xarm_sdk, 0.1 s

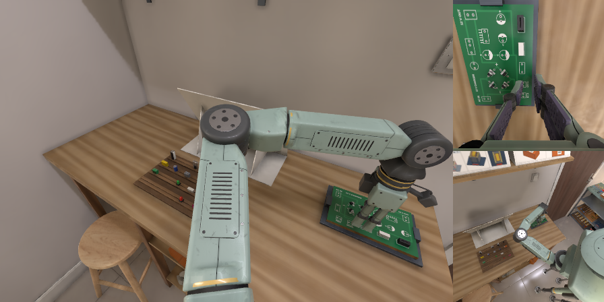R 546 -358 75, 0 -2 -100, -87 49 -1, 21. Base. Camera 242 1 541, 78 1 -62, 1 -100 0
arm.set_servo_cartesian([545.8, -358.1, 75.0, -179.5, -0.7, -119.3])
arm.set_gripper_position(150)
base.move(0.0, 0.0, 0.0)

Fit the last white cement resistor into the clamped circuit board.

arm.set_servo_cartesian([561.2, -302.9, 74.0, -179.8, -0.2, -119.8])
base.move(-0.1, -0.2, 0.0)
